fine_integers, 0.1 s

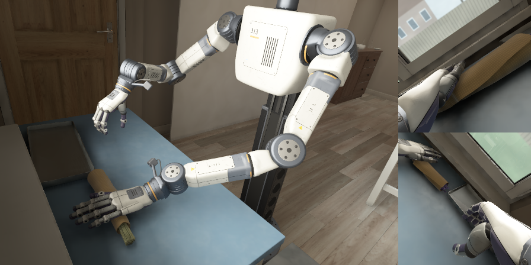R 571 -248 101, -1 0 -100, 97 24 -1, 62, tips 15 8 124, 21 85 125, 4 85 125, -13 86 121, -28 88 109. L 718 54 -19, 49 -16 -86, -86 6 -51, 30, tips 57 -103 75, 26 -144 97, 4 -153 102, -18 -145 98, -40 -123 85. Base. Camera 895 590 556, -59 -67 -45, -78 61 11
57076,-24787,10105,-19323,-24677,50,6200,1502,796,12430,2102,8488,12536,406,8505,12508,-1281,8563,12138,-2757,8789,10946,71771,5427,-1937,-18629,20771,-6739,3001,5657,-10335,7465,2637,-14371,9708,420,-15301,10237,-1780,-14488,9765,-3963,-12287,8528,0,0,0

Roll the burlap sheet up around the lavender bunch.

57118,-24766,10112,-19320,-24673,46,6194,1511,861,12409,2098,8439,12534,411,8435,12505,-1273,8499,12116,-2738,8751,10924,71911,5637,-2196,-18618,20740,-6697,2999,5445,-10389,7599,2644,-14368,9722,380,-15368,10200,-1783,-14497,9776,-3953,-12272,8510,5,1,0
